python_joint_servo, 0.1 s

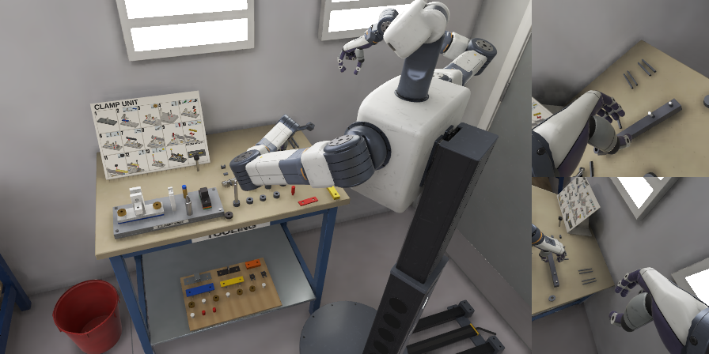R joints 74 93 -56 121 88 -70 20, 449 -401 386, 0 -1 -100, 99 17 0, 36, tips 15 21 124, 24 72 125, 6 72 125, -10 40 66, -22 39 59. L joints 59 6 -86 79 31 -60 52, 552 -123 77, -1 0 -100, -87 50 1, 36, tips 15 -22 125, 21 -72 126, 4 -73 126, -13 -73 122, -28 -75 110. Torso joints 835. Base. Camera -261 879 1015, 51 -58 -63, -74 -67 2
right.servo_j([1.294, 1.631, -0.986, 2.113, 1.527, -1.215, 0.346])
right.gripper.move(0.036)
right.move_thumb(0.015, 0.021, 0.124)
right.move_index(0.024, 0.072, 0.125)
right.move_middle(0.006, 0.072, 0.125)
right.move_ring(-0.010, 0.040, 0.066)
right.move_little(-0.022, 0.039, 0.059)
left.servo_j([1.028, 0.106, -1.493, 1.380, 0.549, -1.045, 0.912])
left.gripper.move(0.036)
left.move_thumb(0.015, -0.022, 0.125)
left.move_index(0.021, -0.072, 0.126)
left.move_middle(0.004, -0.073, 0.126)
left.move_ring(-0.013, -0.073, 0.122)
left.move_little(-0.028, -0.075, 0.110)
torso.move(0.835)
base.move(0.000, 0.000, 0.000)

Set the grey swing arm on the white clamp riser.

right.move_middle(0.007, 0.072, 0.125)
right.move_little(-0.021, 0.039, 0.059)
left.servo_j([1.024, 0.105, -1.495, 1.374, 0.545, -1.039, 0.912])
left.move_middle(0.004, -0.072, 0.125)
